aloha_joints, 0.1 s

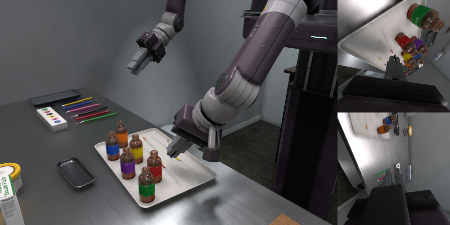R joints 34 21 59 89 -45 -46 -81, 493 -344 1026, 80 7 -59, 59 5 81, 14. L joints -8 78 10 54 -117 -41 4, 601 -15 915, 15 -60 -78, 69 -50 52, 3. Torso joints 857. Camera 961 411 1252, -58 -71 -40, -77 63 -1
[-0.134, 1.361, 0.180, 0.938, -2.044, -0.707, 0.071, 0.03, 0.595, 0.372, 1.038, 1.550, -0.780, -0.803, -1.414, 0.15, 0.857]

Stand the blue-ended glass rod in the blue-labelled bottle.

[-0.148, 1.295, 0.256, 0.953, -1.906, -0.672, -0.182, 0.00, 0.595, 0.372, 1.038, 1.550, -0.781, -0.803, -1.414, 0.15, 0.857]
